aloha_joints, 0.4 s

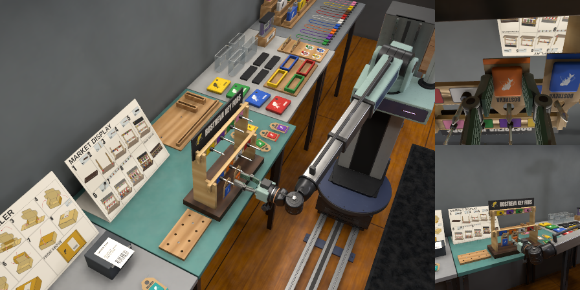R joints 9 76 196 195 -92 -84 -75, 852 -363 903, -5 -100 0, 100 -5 0, 35. Torso joints 626. Base. Camera 1893 95 2148, -64 -35 -68, -48 88 0
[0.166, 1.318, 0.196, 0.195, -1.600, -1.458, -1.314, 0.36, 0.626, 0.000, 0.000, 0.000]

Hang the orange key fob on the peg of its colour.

[0.168, 1.317, 0.196, 0.196, -1.601, -1.456, -1.313, 0.47, 0.626, 0.000, 0.000, 0.000]
